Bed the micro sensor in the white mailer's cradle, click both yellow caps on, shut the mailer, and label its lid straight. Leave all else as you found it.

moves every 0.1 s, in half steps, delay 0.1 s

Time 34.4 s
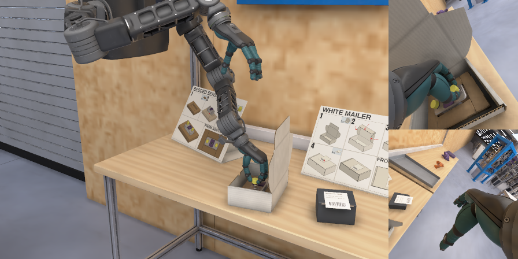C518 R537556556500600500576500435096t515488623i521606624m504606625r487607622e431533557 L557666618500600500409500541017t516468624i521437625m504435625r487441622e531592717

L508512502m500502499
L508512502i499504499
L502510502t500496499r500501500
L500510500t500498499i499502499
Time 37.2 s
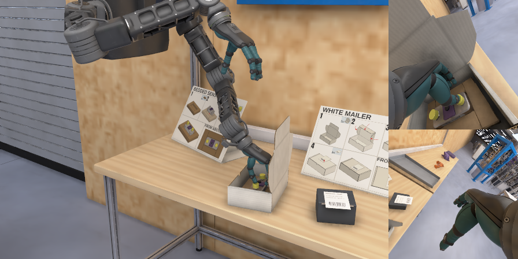C518 R537556556500600500576500435096t515488623i521606624m504606625r487607622e431533557 L563666615507600496409508541030t513476624i521432626m504431625r487431622e531592715

hold
L498518508t504498501
L492496510e506498510
L487470515502502498500i500501500r500501500
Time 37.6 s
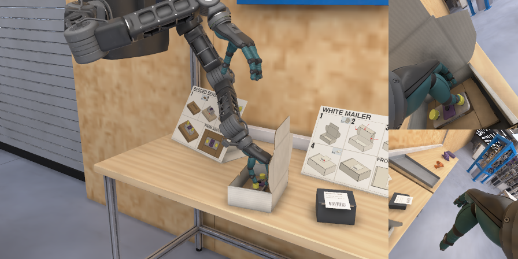C518 R537556556500600500576500435096t515488623i521606624m504606625r487607622e431533557 L563666616507600496409508541029t514475624i521432626m504431625r487431622e531592715

L479440521502520496500t500499500m500501500
L475428529502540494500
L484442535504556494500
L496458532506564494500t499500500e560452571
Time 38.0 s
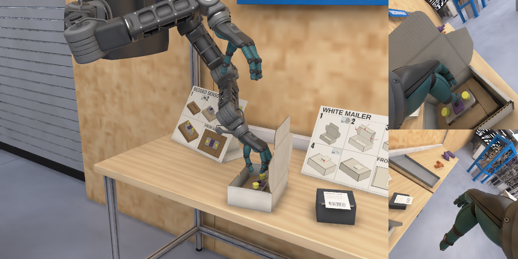C518 R537555556500600500576500435096t515488623i521606624m504606625r487607622e431533557 L559655621510599496418510557026t515473625i521432626m504432625r487432622e536590725

L505466528506570494500e563442563
L507468530504570494500e561434557
L506468532504570494500
L505468530506570494500
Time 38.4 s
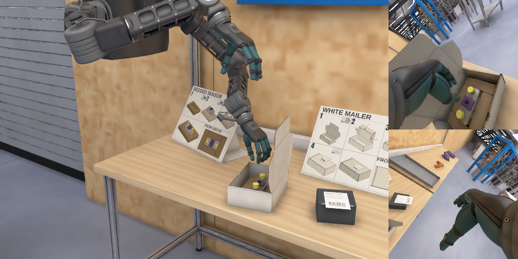C518 R537555556500600500576500435096t515488623i521606624m504606625r487607622e431533557 L559648627513599494455511589026t515473625i521433626m504432625r487432622e548579738

L507468530506570494500
L509468530506570494500
L509470528504564496500
L511472525504560496500
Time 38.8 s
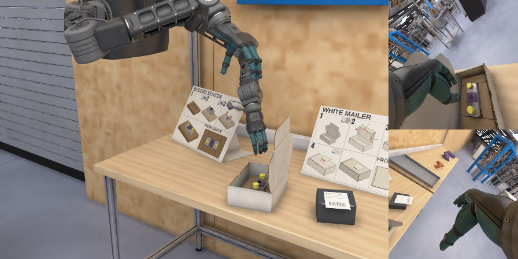C518 R537556556500600500576500435096t515488623i521606624m504606625r487607622e431533557 L560641633516598492503508600026t515473625i521433626m504432625r487432622e559563744

L511476523504554496500
L513476521504552496500
L513478521504550496500
L515476523506554494500
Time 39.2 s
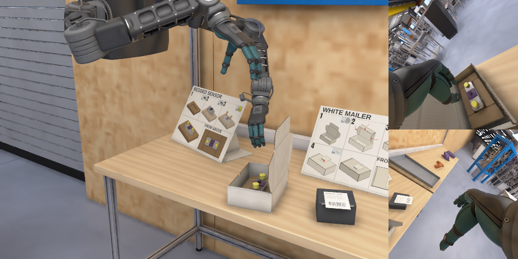C518 R537556556500600500576500435096t515488623i521606624m504606625r487607622e431533557 L562636638515598489541504591026t515473625i521433626m504432625r487432622e566548743

L515474525506560494500
L517470527506566494500
L520472531506570494500
L526474533506572494500
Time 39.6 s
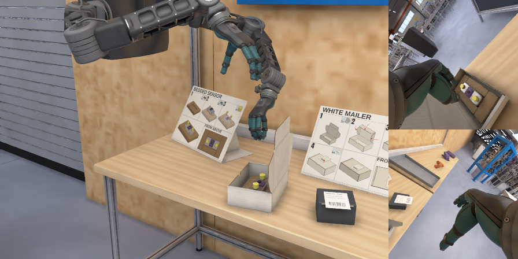C518 R537556556500600500576500435096t515488623i521606624m504606625r487607622e431533557 L565631643514598486575499566026t515473625i521433626m504432625r487432622e566545744

L532474535506570494500e509486476
L540476534506570492500
L548480534506570492500
L562488535508570492500
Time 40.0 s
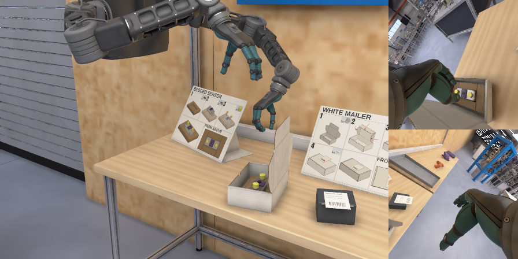C518 R537556556500600500576500435096t515488623i521606624m504606625r487607622e431533557 L572626650512598482597492521026t515473625i521433626m504432625r487432622e568543740

L578496534508570492500
L600508533508566492500
L618520528506558492500e500504414
L595522519506540494500
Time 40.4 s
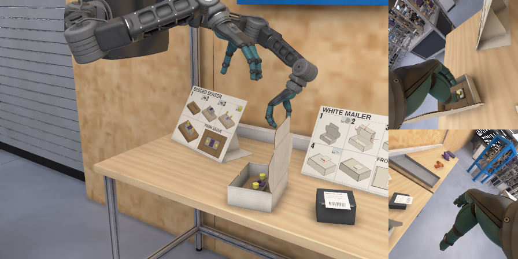C518 R537556556500600500576500435096t515488623i521606624m504606625r487607622e431533557 L589626657507598481596488474026t515473625i521433626m504432625r487432622e568543730

L551512510504520496500
hold
hold
hold
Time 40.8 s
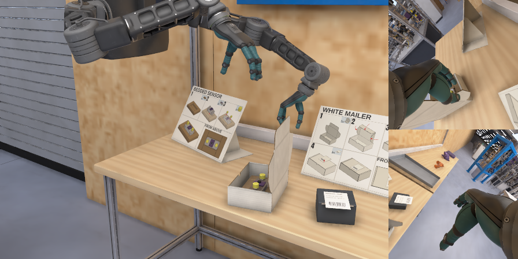C518 R537556556500600500576500435096t515488623i521606624m504606625r487607622e431533557 L598628659506598481591487461026t515473625i521433626m504432625r487432622e568544720

R500500500
R500504504504500500500
R502510510508500500500
R505516518512500499500
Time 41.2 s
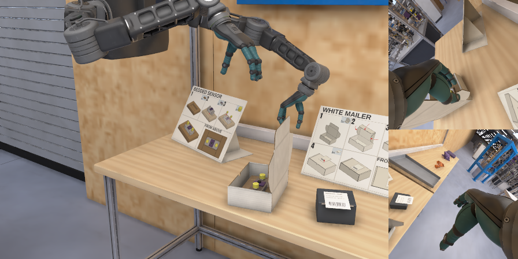C518 R537556556500600501576501435096t515488623i521606624m504606625r487607622e431533557 L598628659507598482591486462026t515473625i521433626m504432625r487432622e568544720

R505522526518500499500
R506528534524500499500e502510502
R508534542530500499500e496508500
R508536548534500496500e500514502
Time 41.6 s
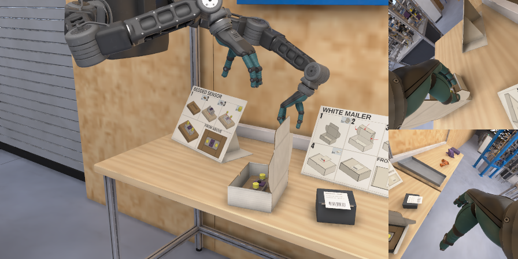C518 R539561563501599515576509436096t515488623i521606624m504606625r487607622e431535558 L598628659507598482591486462026t515473625i521433626m504432625r487432622e568544720

R509536556540502498500e498522504
R509536564546504498500e498524504
R509534570552506499500e502526506
R507534572556508501500e498528506
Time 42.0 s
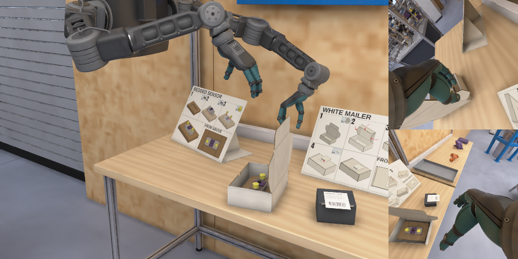C518 R541568576503590543575527439096t515488623i521606624m504606625r487607622e431538558 L598628659507598482591486462026t515473625i521433626m504432625r487432622e568544720

R508526576562510501500e498526506
R508520578566514503500e498532508
R508512578570518507500e498536510
R512506574574520508500e496534510
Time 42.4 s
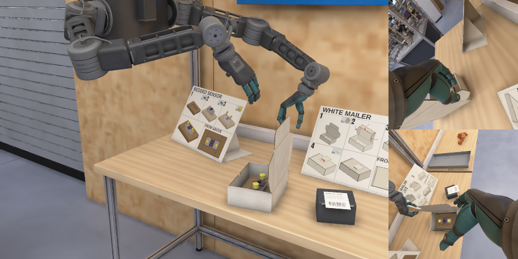C518 R542572593507563578570553451096t515488623i521606624m504606625r487607622e431544560 L598628659507598482591486462026t515473625i521433626m504432625r487432622e568544720

R513498565579522510500e492534510
R515490555581526514500e493538512
R518484545585528518500e493542514
R524480533589530520500e493542516
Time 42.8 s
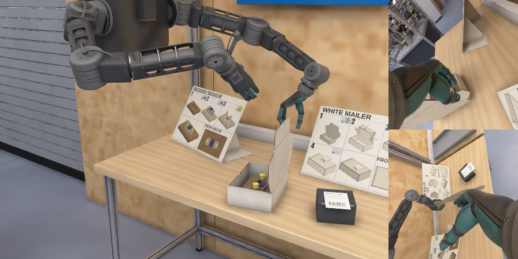C518 R546569607519513597558579478096t515488623i521606624m504606625r487607622e430552562 L598628659507598482591486462026t515473625i521433626m504432625r487432622e568544720

R531478517591532522500e493542518
R536476500593534526500e495542520
R543478482598538529500e497544524
R550482464600540531500e499544526
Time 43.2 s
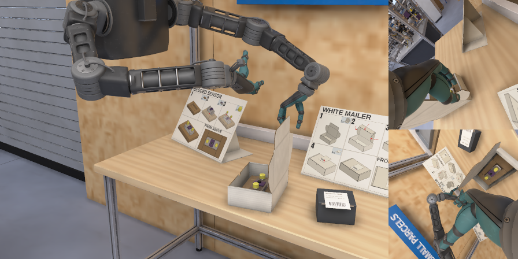C518 R553562608543458580543587523096t515488623i521606624m504606625r487607622e429560566 L598628659507598482591486462026t515473625i521433626m504432625r487432622e568544720

R556492447602540533500e503544530
R559508431606542535500e506546534
R560528421610542537500e510546538
R558552415614544541500e512546543
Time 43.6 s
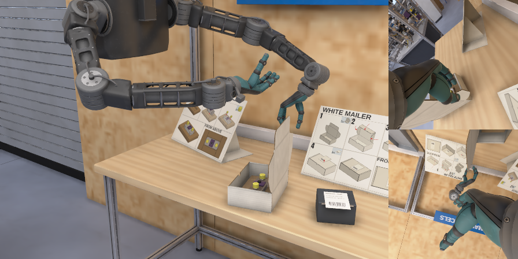C518 R566561594572434519538562569096t515488623i521606624m504606625r487607622e430569572 L598628659507598482591486462026t515473625i521433626m504432625r487432622e568544720

R554580413620544546500e514546547
R546610424627542554500
R535632446627538556500
R523636473621534554500
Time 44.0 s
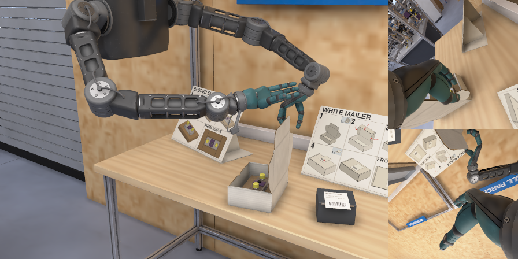C518 R577581575584477452551506586096t515488623i521606624m504606625r487607622e433578581 L598628659507598482591486462026t515473625i521433626m504432625r487432622e568544720

R512626493611532553500
R502608510601532549500e526514533
R497590518588532544500e525508529
R491572520576534538500e525504523
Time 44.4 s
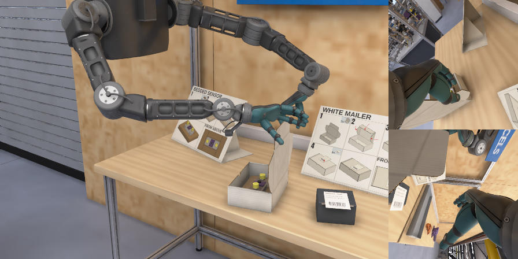C518 R579608574567549444573469560096t515488623i521606624m504606625r487607622e439583589 L598628659507598482591486462026t515473625i521433626m504432625r487432622e568544720

R487556519566534535500e523498519
R487542519558536531500e523496515
R485534519551536528500e523496513
R485528515545536524500e521496511
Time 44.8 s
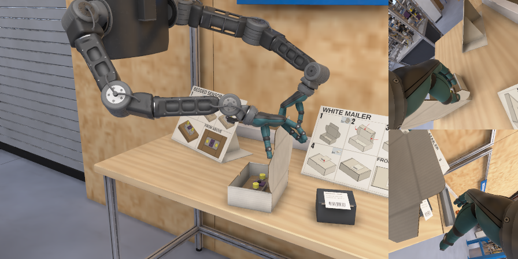C518 R575621579539584462592469525096t515488623i521606624m504606625r487607622e444583593 L598628659507598482591486462026t515473625i521433626m504432625r487432622e568544720

R483522513541536522500e519494511
R485516513535536520500e518494509
R485512513531534519500e516494509
R485510511525532517500e516496509
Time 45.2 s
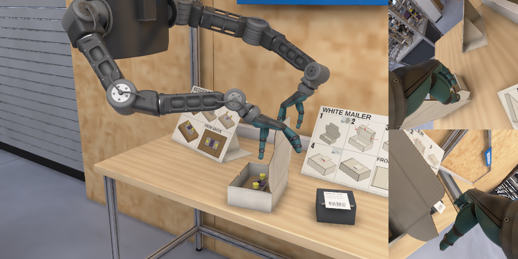C518 R571626582518596480598481493096t515488623i521606624m504606625r487607622e447582595 L598628659507598482591486462026t515473625i521433626m504432625r487432622e568544720

R486508509523530515500e512496507
R488506509519528513500e512496505
R488504507514524509500e510496506
R490502506512520507500e506496506
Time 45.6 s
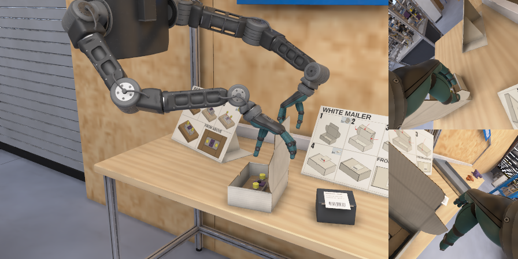C518 R568627585505600493595493470096t515488623i521606624m504606625r487607622e450581597 L598628659507598482591486462026t515473625i521433626m504432625r487432622e568544720

R492502504510516508500e506496504
R494500504506512506500
R498500502504508504500
R498500502
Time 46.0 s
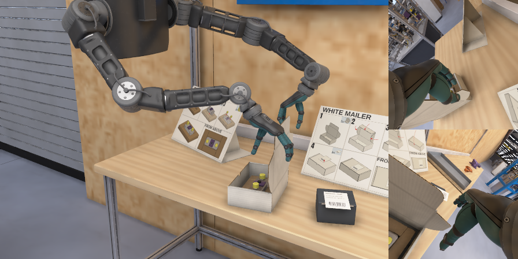C518 R566628586500600499592499460096t515488623i521606624m504606625r487607622e452581598 L598628659507598482591486462026t515473625i521433626m504432625r487432622e568544720

hold
hold
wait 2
R498512504t500511501i500489501m500488500r500488500 L500512494
R496526508500498500500 L497524488500502500500
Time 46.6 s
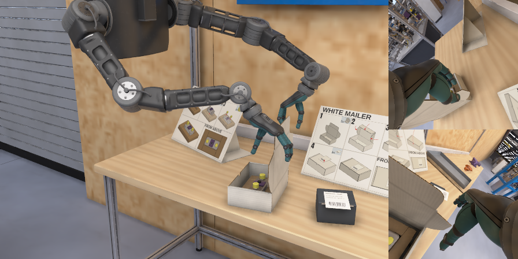C518 R566628586500600500591500459096t515488623i521606624m504606625r487607622e452581598 L598628659507598482591486462026t515473625i521433626m504432625r487432622e568544720

R496536508t500513501i500487501m500488500r500489500 L495534488
R498536502t500512500i500489500m500488500r500489500 L498534492
R500536500t500513500i500488500m500488500r500488500 L500536496
R500534500t500512500i500490500m500488500r500488500 L500532494
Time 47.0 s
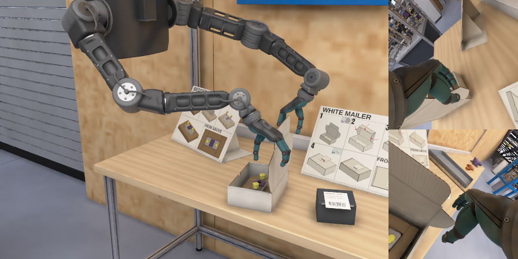C518 R565634587500600500592500460074t515502625i521590626m504592625r488593622e451582600 L598634657507598482591487461026t515473625i521433626m504432625r487432622e566548716

R500520500t500511500i500489500m500488500r500488500 L498522496
R500508500500500498500t500510500i500488500m500488500r500488500
Rt500509500i500488500m500488500r500488500
R500500500t500509500i500487500m500488500r500488500
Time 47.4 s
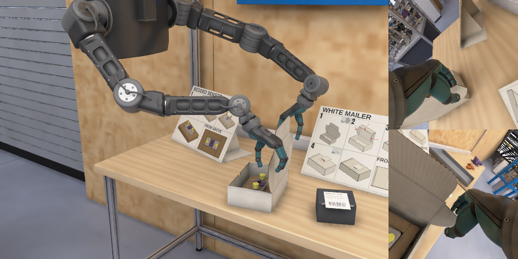C518 R565638587500600500592500460045t515517625i521576626m504576625r488577622e452582601 L597638656507598482591487461026t515473625i521433626m504432625r487432622e565550713

Rt500510500i500494500m500495500r500495500
Rt500509500i500495500m500495500r500494500
Rt500503499i500496499m500498499r500497500
Rt500503500i500498500m500497500
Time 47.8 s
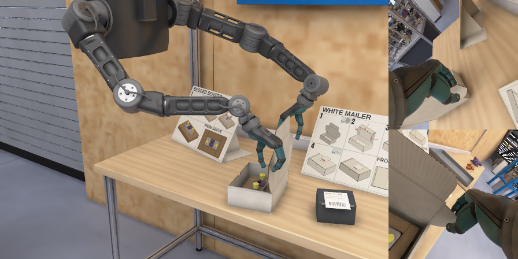C518 R565638587500600500592500460023t515528625i521565626m504566626r488567622e451582601 L597638656507598482591486461026t515473625i521433626m504432625r487432622e565550713

Rt500504499i500497499m500499499
Rt500503500i500496500m500496500r500495500 Lt500494500i500506500m500505500r500505500
Rt500504500i500495500m500495500r500494500
Ri500496500r500494500 Lt500494500i500506500m500505500r500505500
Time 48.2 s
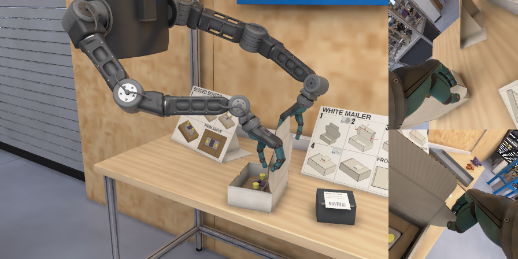C518 R565638587500600500592500460016t515532624i521561625m504563625r488563622e451582601 L597638656507598482591486461024t515472625i521433626m504433625r487433622e565550713

Rt500503500i500495500m500495500r500494500 Lt500494500i500506500m500505500r500505500
Rt500504500i500495500m500495500r500494500 Lt500495500i500506500m500505500r500505500
Rt500504500i500495500m500495500r500494500 Lt500495500i500506500m500505500r500505500
Rt500504500i500496500m500495500 Lt500494500i500507500m500506500r500505500
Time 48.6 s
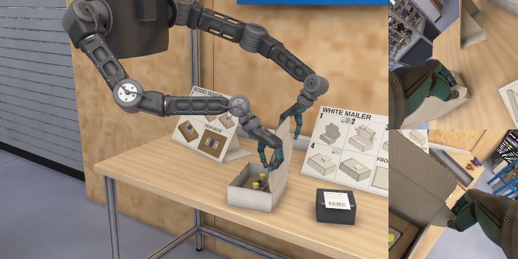C518 R565638587500600500592500460007t515535624i521556626m504557625r487555622e452582601 L597638656507598482591486461009t515465625i521442626m504440626r487440622e565550713

Rt500504500i500500499m500495500 Lt500494500i500502500m500505500r500505500
R498500502500504500500t500504500 L498500500500496498500t500495500m500506500r500505500
R490500504502524502500t500504498i500496498m500499499r500496500 L488500505500476496500t500495498i500505498m500501499r500508500
R484502509504546504500t500509496i499492498m500498498 L478502507498454496500t501490496i500509497m500502498r501502499e511486566
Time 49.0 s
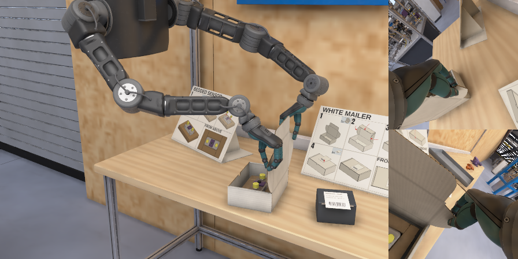C518 R565638587501600500591499459001t515538625i521554625m504553626r488551622e451582601 L597638656507598482591486462001t515461626i521445626m504445626r487445622e565550714

R481504515504558504500t501513495i499489497m500496497e507508528 L470502507496442494500t502484493i499511496m501503497r501504499
R481502517504560504500i499491497e511500517 L468502504496438494500t502481493i499508497r501505498
R481502519506560502500e514492507 L466502502496438494500i499506498r501504498
R481502521506560500500m501495497e518486499 L466502498496438492500t502483494r501505498
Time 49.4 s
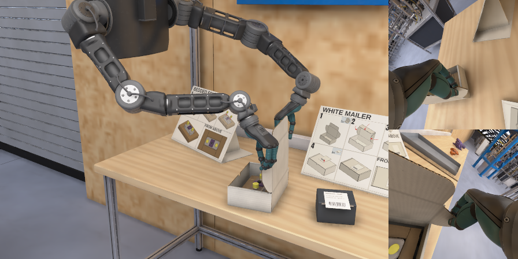C518 R562638589499600503571503429000t515539624i521552625m504553625r487549623e452584605 L593638657518597485598482497000t515461625i521449625m504446625r487445623e567548728

R481504523506562498500e520482495 L466502496496438492500
R483504525508562496500e524480493 L466504494494438492500i499507497r500504498
R485504527510560494500e524478493 L466504492494440492500
R485506527512558493500e524476495 L465506490492440490500
